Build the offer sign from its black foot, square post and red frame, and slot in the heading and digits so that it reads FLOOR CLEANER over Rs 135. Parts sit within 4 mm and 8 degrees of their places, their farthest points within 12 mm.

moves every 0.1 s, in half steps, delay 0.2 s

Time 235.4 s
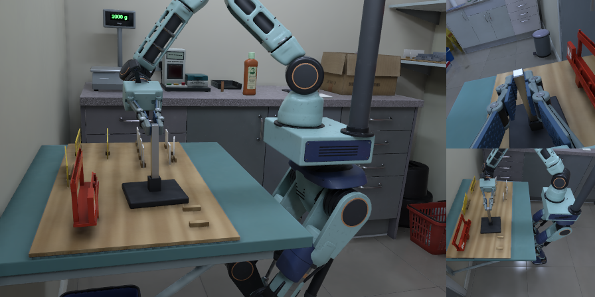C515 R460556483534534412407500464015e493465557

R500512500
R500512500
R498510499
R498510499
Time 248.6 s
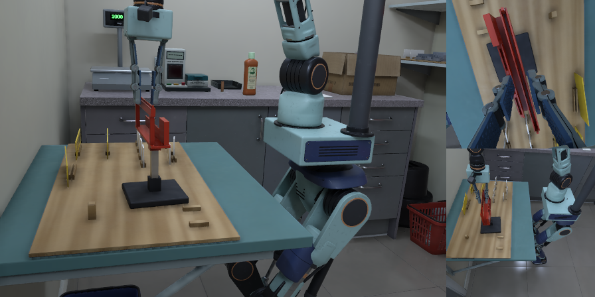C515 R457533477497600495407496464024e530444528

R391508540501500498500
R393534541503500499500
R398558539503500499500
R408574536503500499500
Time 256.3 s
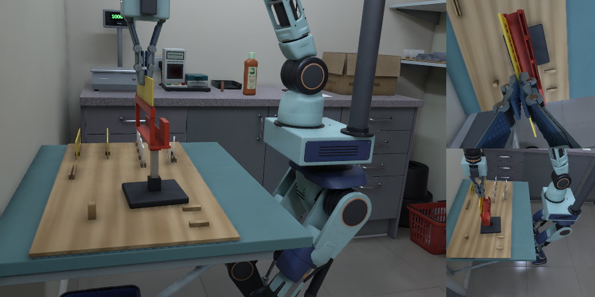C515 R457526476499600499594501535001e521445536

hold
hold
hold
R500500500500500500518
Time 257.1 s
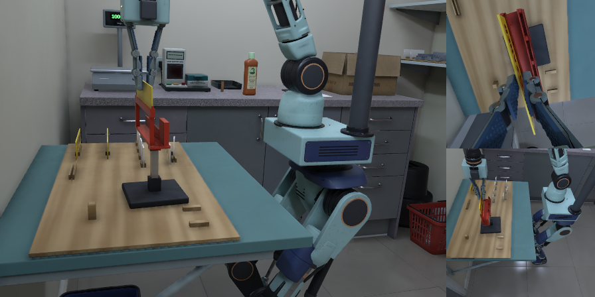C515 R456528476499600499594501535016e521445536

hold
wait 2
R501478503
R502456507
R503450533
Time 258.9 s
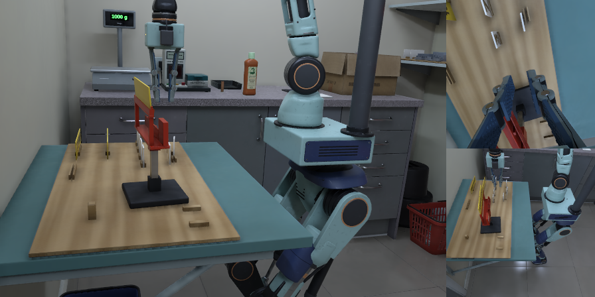C515 R460543527500600499596500528024e538438550

R504588563502504501500
R504574551
R503554537
R502528518
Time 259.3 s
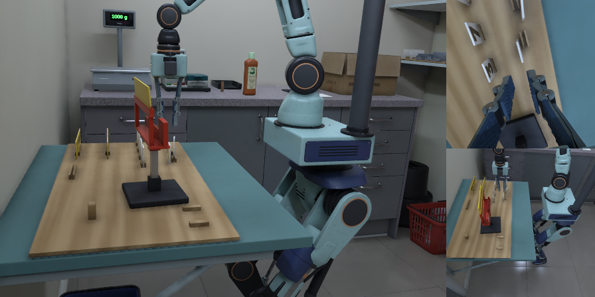C515 R461563542501600499597500525024e532440552

hold
hold
hold
R496516509
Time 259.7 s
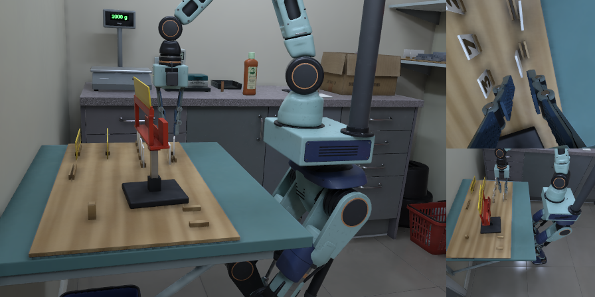C515 R461568545500600500597500525024e528441554

R496534518500502500500
R497540514
R498536506
R500532500
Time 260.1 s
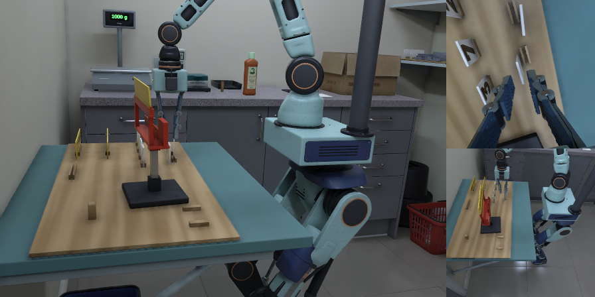C515 R461573547500600500597500524024e525442554

R500526500
R500516500
hold
hold
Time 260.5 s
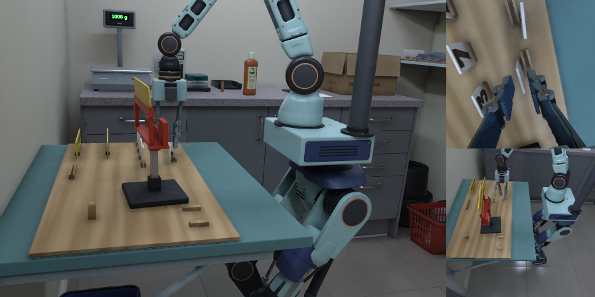C515 R461579548500600500597500524024e520445555

hold
R500498500500500500476
hold
R500500500
hold
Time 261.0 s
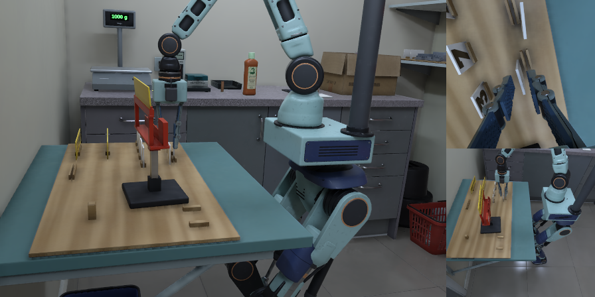C515 R461579548500600500597500524022e520445555

hold
hold
hold
hold
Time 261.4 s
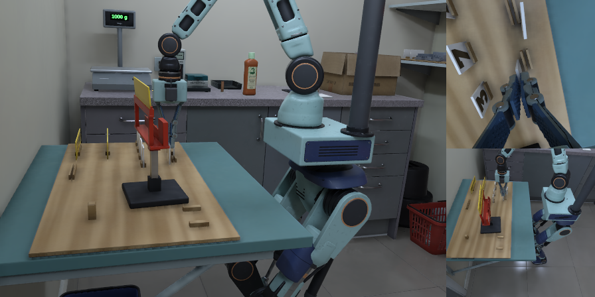C515 R460579548500600500597500524003e520445555

hold
hold
R501474496
R502450490500504500500
R506438468500526500500
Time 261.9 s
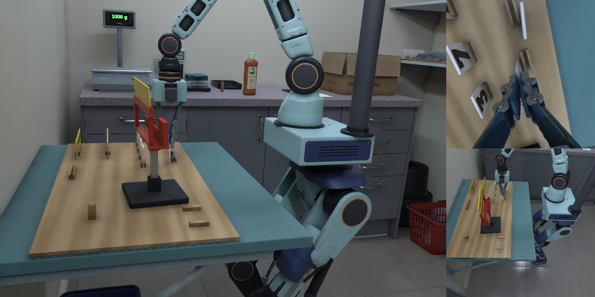C515 R461579548500600500597500524002e520445555

R509442448501550498500
R511450442501566498500
R510460446499572497500
R509464448498574499500
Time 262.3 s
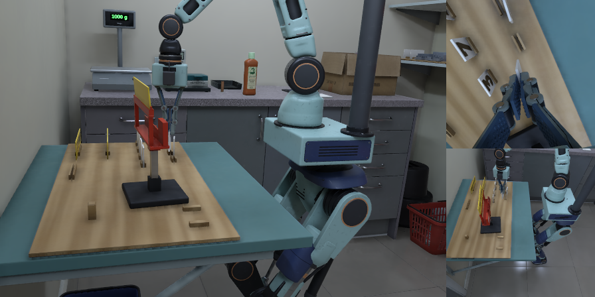C515 R462566539500600500600500499002e529441552

R509464448500574500500
R510466446501574498500
R508466443499576497500
R508468445498576499500
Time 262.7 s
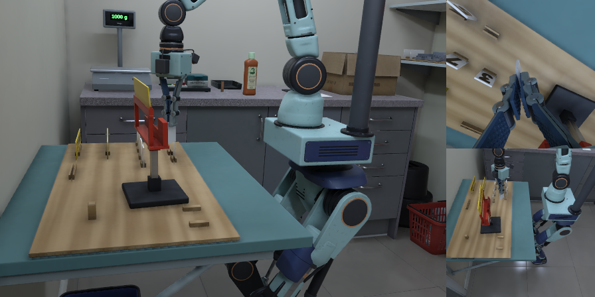C515 R464558528500600500585500447002e534439548

R510466446498574499500
R510466446498574499500
R510466444498574499500
R510468446500574500500
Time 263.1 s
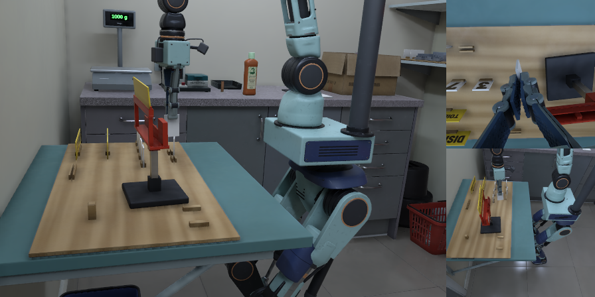C515 R466550516500600498543499410002e538439546

R510466446500574500500
R508466443497576501500
R510466446497574501500
R510466446500574500500
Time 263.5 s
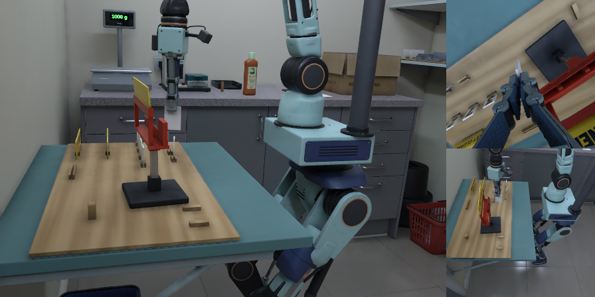C515 R468543504499600498489498401002e540438544

R508466445500574500500
R507468443499576502500
R507470443499576502500
R504472433500574500500
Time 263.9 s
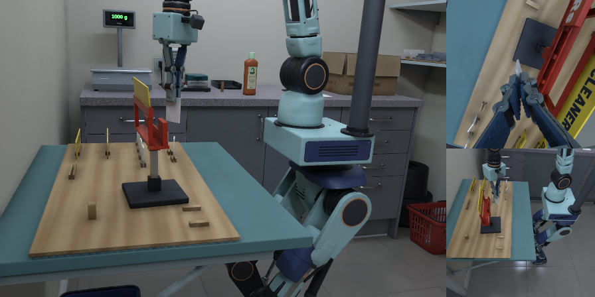C515 R470535492497600499438497421002e541438542

R495480428498566499500
R483502436497542501500
R474522454499518502500
R481518476
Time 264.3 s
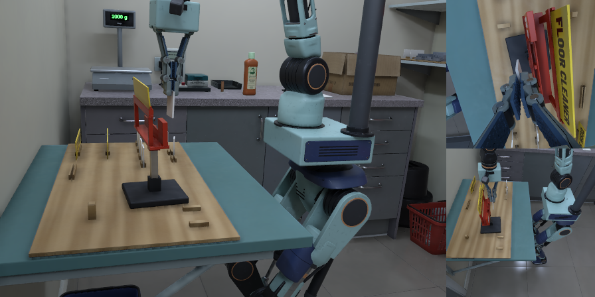C515 R470530477496600500408497461002e537440536

R492508493
hold
hold
hold
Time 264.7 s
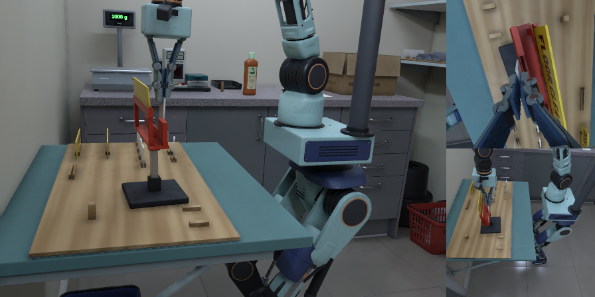C515 R467534472496600500406496465002e532442532

R496500499501500498500
R492502499
R488506498501500498500
R491506496
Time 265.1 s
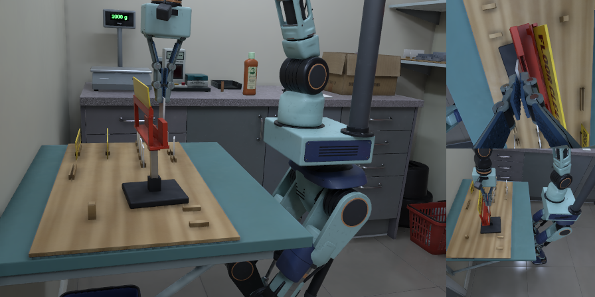C515 R467534472496600500406497465002e531442531

R494508498
R500510500
R500512500
R498510499
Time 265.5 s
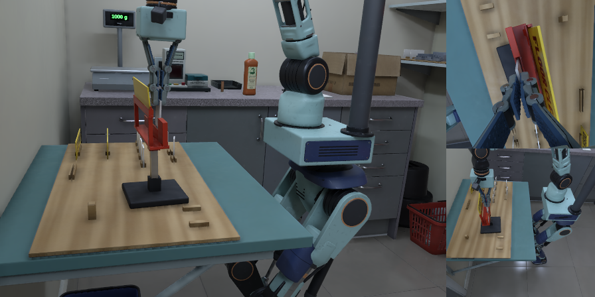C515 R465535472497600501406497465002e529443530

R498510499
R500512500
R500512500
R500512500
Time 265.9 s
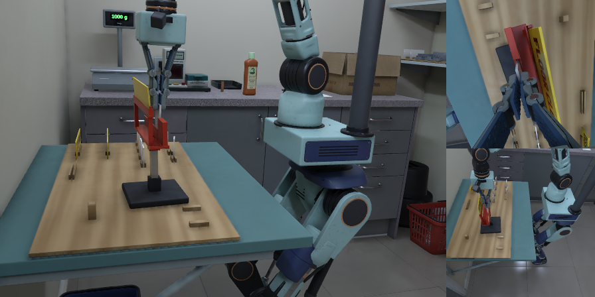C515 R465538472497600500406497465002e529444530

R502512501
R502512501
hold
R500502500
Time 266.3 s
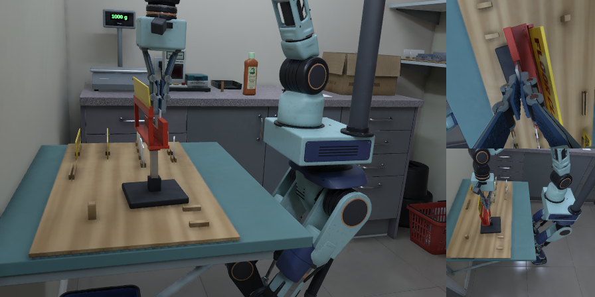C515 R465540472497600500406497465002e528444529

hold
hold
R500500500501500498510
R500500500501500498503
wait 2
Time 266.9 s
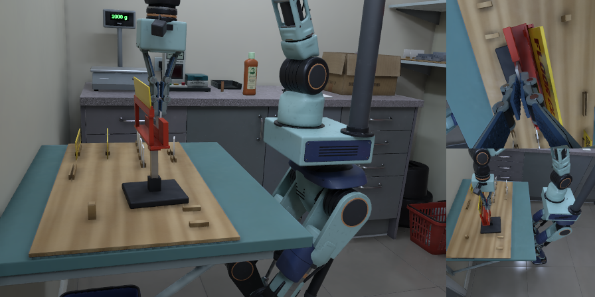C515 R465541472497600501406498465004e528444529

hold
hold
hold
R502476507
R506458519
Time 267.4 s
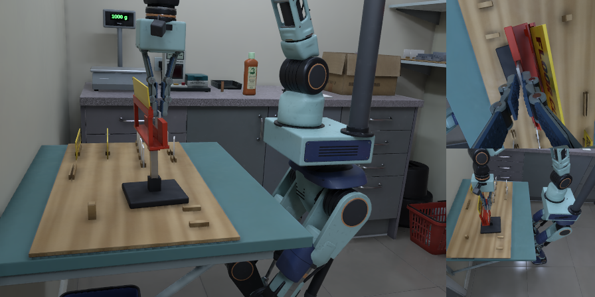C515 R465541472498600501406498465008e528444529

R514476559500502500500
R524508596500504500500
R523530615498504499500
R517542620501504498500
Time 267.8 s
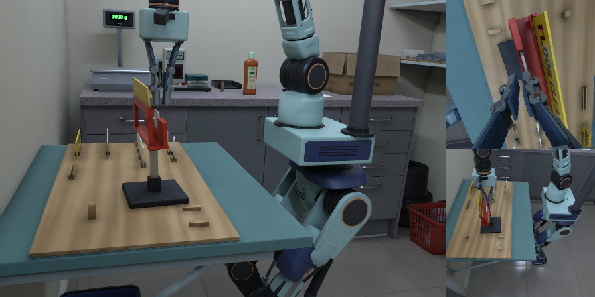C515 R466536478497600501406498465008e532442533

R500554615501504496500
R482560611501504498500
R469564606501506498500
R462566601
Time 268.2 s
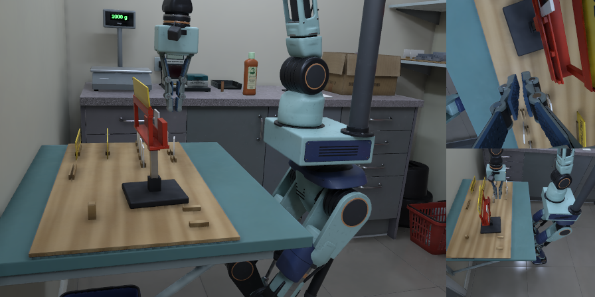C515 R469545503498600500405498468008e540438542

R453570596501504498500
R450566588501504498500
R454554572e442520512
R465540553501502503500e456516514
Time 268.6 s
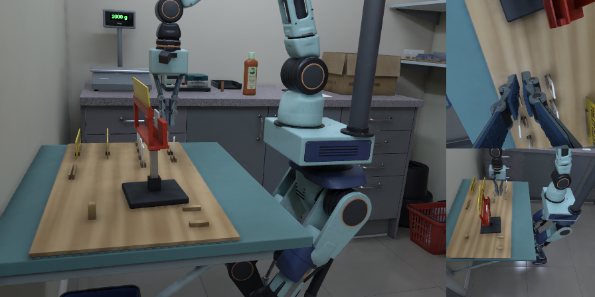C515 R461559525500600500404500471008e532440544

R481522529
hold
hold
hold
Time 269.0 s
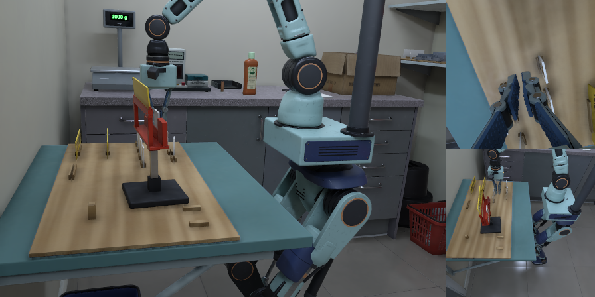C515 R454568538500600500404500473008e522444546

R475508499500500500516
R451520499
R447536499
R460542500
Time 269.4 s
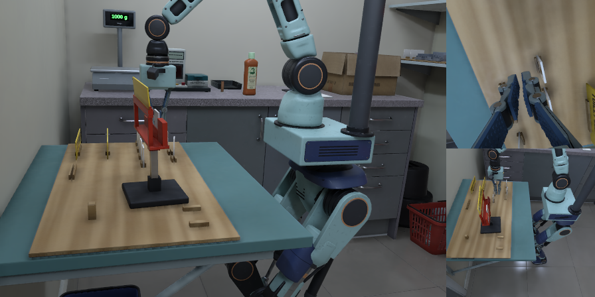C515 R452569537500600500404500473008e521444546

R478540500
R494534500
R500518500
hold
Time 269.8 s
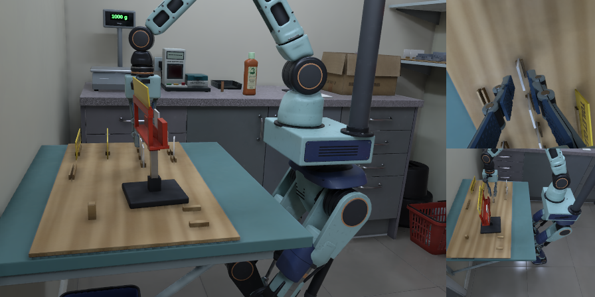C515 R443577538500600500404501473024e510450545

hold
hold
R500500500500500500476
hold
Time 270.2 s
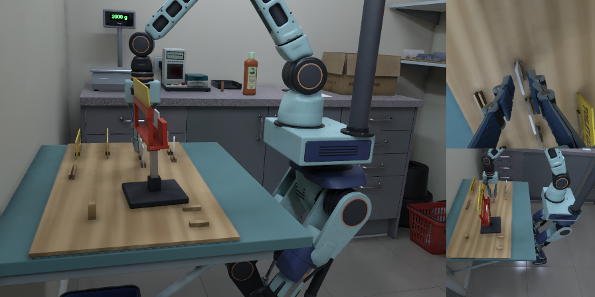C515 R443579538500600500404500473024e509451544

hold
hold
hold
hold
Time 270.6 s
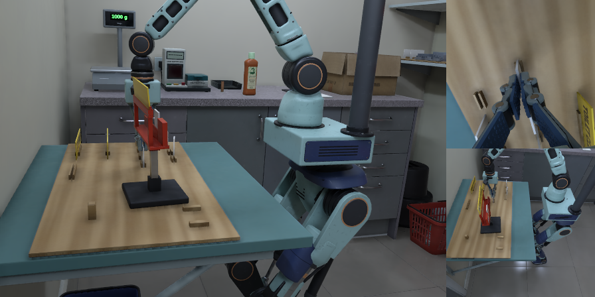C515 R443580538500600500404500473003e509451544

hold
hold
hold
hold
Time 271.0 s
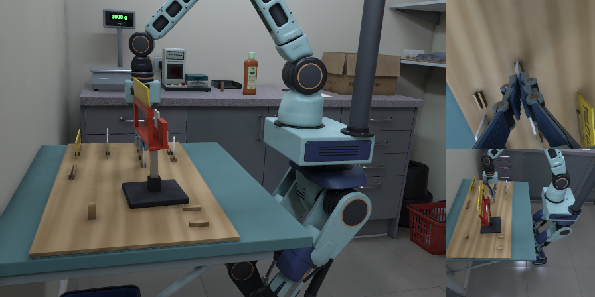C515 R443580538500600500404500473002e509451544

R501476498
R501450498
R505420493500498500500
R506404485
R514396469500498500500
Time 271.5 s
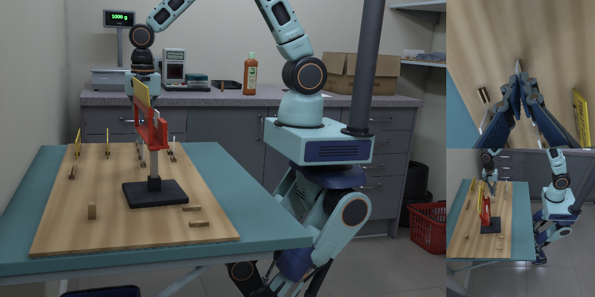C515 R443572537500600500404500473002e512449545

R524400453500496500500
R533414434502494501500
R541430419
R545446408500496500500
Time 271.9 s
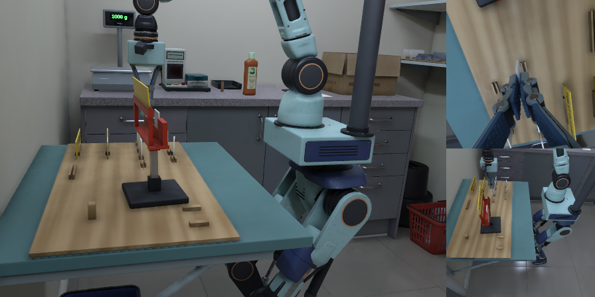C515 R447550529498600500404499471002e524443545

R547456402500496500500
R546462400500496500500
R546462400500496500500
R542466400497496501500
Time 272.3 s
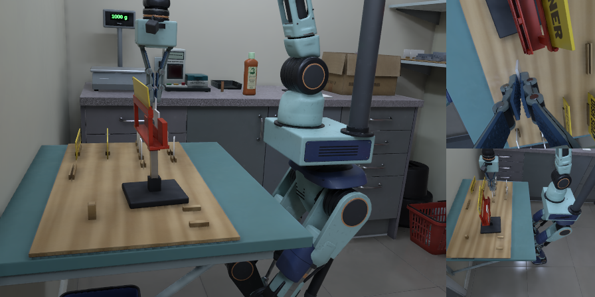C515 R457539509498600501405498468002e534440542

R529472406
R503492430
R481508459
R480510484
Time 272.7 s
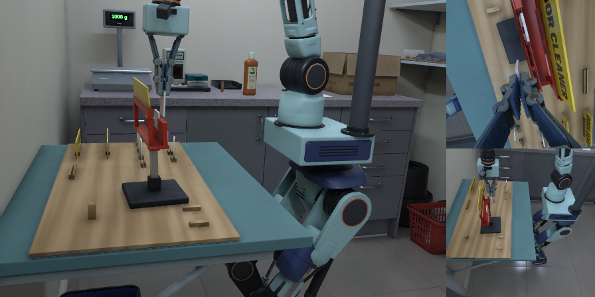C515 R465532488497600500406497466002e536440539

hold
hold
hold
R498502499
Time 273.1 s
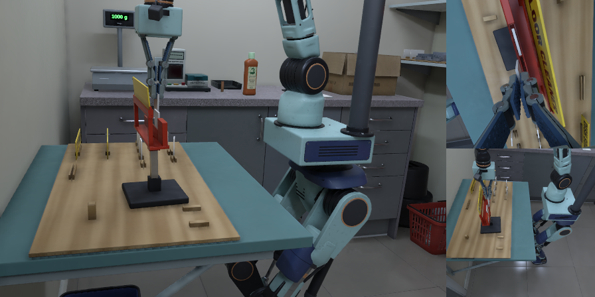C515 R462533485497600500406497466002e532441536

R496504499502498501500
R493504495503498499500
R491504495
R493508495
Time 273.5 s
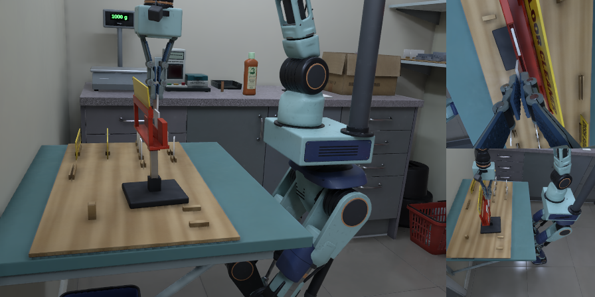C515 R461534484497600501406497465002e532441535

R498510499
R500510500
R500510500
R498512499
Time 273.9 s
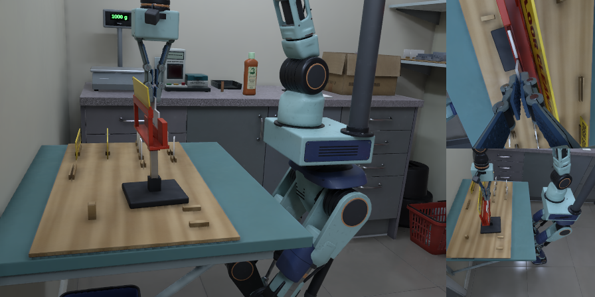C515 R460536484498600501406498465002e530442534

R498512499
R500512500
R502512501
R502512501
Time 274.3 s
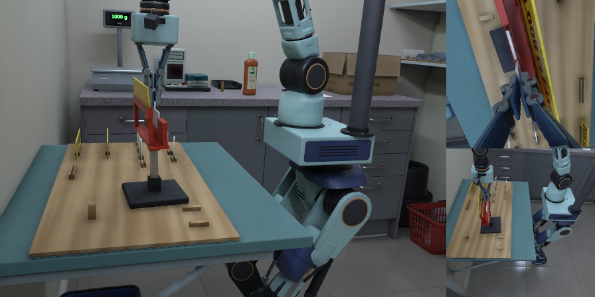C515 R460538484498600501406498465002e529443534

R500510500
R500510500
hold
hold
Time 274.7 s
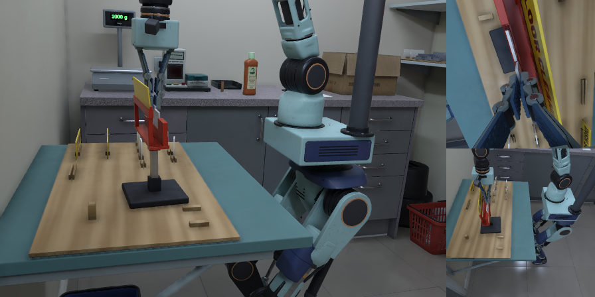C515 R460540484498600501406498465002e529443533

hold
R500500500500500500510
R500500500500500500503
hold
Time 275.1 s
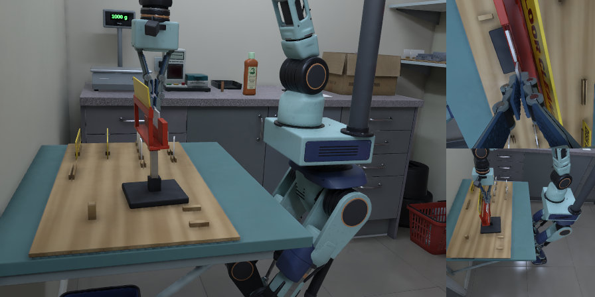C515 R460541484498600501406498465003e529443533

hold
hold
hold
hold
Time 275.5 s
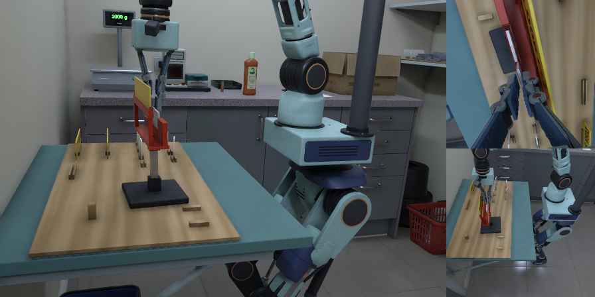C515 R460541484498600501406498465008e529443533

hold
hold
R502478507
R506460519
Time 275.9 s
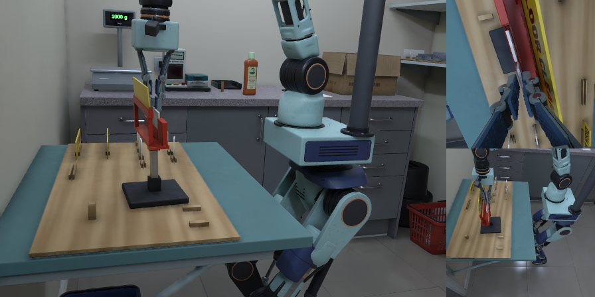C515 R460541484498600501406498465008e529443533

R513478556500502500500
R521512593500506500500
R524536614500510500500
R524544614499512497500
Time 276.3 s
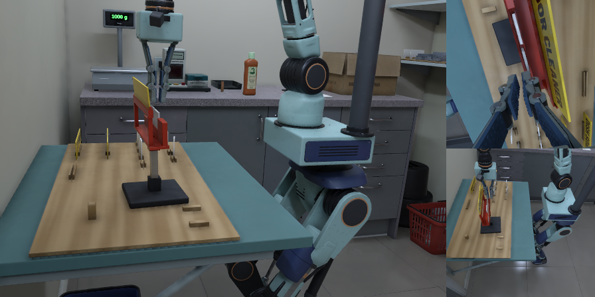C515 R462537492498600501406498466008e533441537

R524550614501512498500
R525550616501512498500
R526550614501510498500
R524548612501510498500
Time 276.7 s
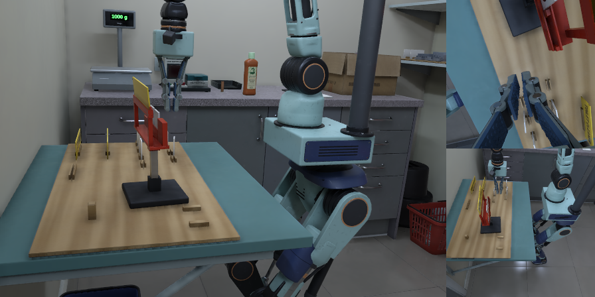C515 R467547517498600500403498474008e541438545

R523550611501512498500
R524550614501512498500
R524548612501512498500
R522546606502510501500
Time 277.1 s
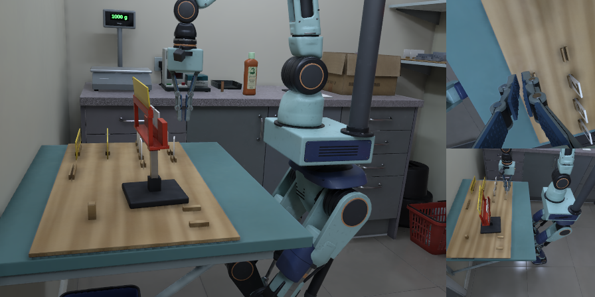C515 R472558542500600499402500483008e544437549

R519540591502506501500
R513530567
R506514534
R503504510
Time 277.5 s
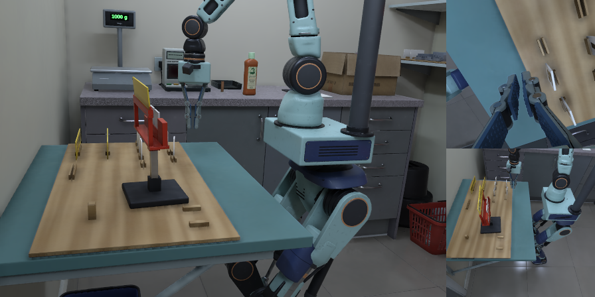C515 R477567564500600499401500488008e542438552

hold
hold
hold
hold
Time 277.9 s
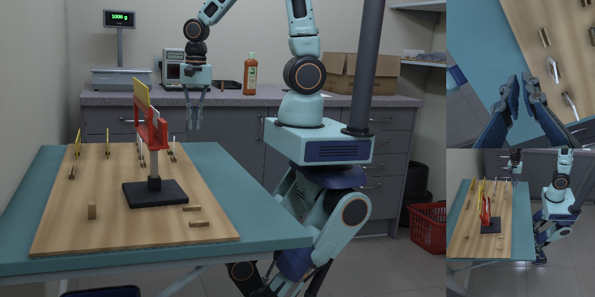C515 R478568566500600500401500488008e540438553

R480504503500502500516
R457510507
R438520511
R432526511
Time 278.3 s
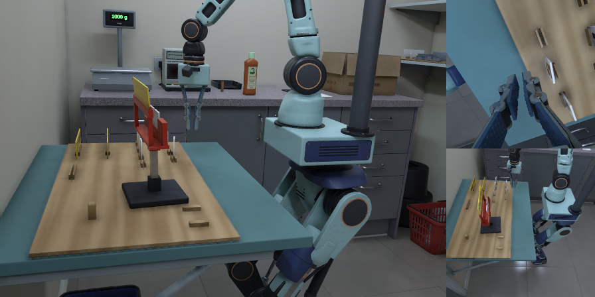C515 R475569567500600500401500489014e539438553

R448532508
R471534504
R489530502
R497526501
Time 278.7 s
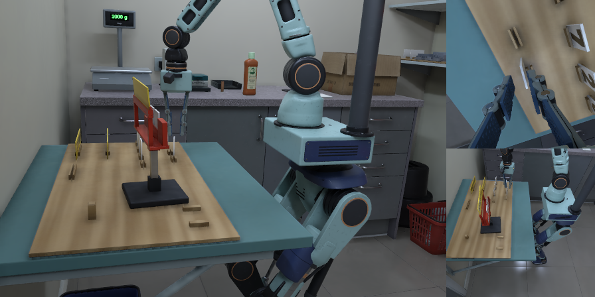C515 R462575569501600500401501489024e524443552

R502516501
hold
hold
R501500498500500500476
